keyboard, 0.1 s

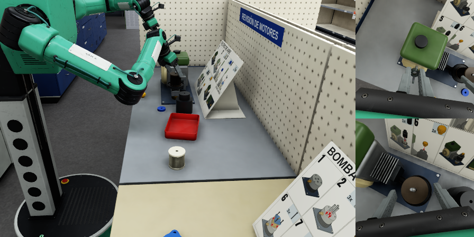R -13 460 1353, 39 86 32, 62 1 -79, 79. L -97 348 1572, 42 90 11, 30 -2 -96, 16. Base. Camera 614, 0 47 88, 100 -1 0

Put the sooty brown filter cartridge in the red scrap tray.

R> d2 f8 w2 L> x15
